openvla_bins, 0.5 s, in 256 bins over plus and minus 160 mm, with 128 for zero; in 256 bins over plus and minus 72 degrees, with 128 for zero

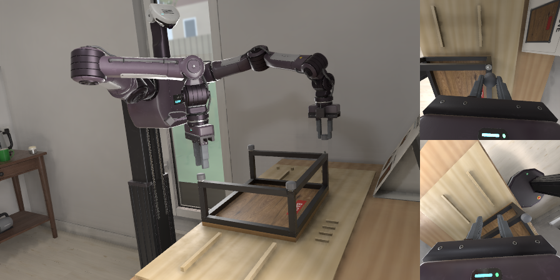R -24 70 1081, 10 97 21, -45 -14 88, 34. L 450 -18 1388, 9 98 20, 80 4 -59, 28. Base. Camera 564, -9 -97 -21

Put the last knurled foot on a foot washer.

128 128 127 128 128 128 78 129 128 133 128 127 128 0 128 128 128
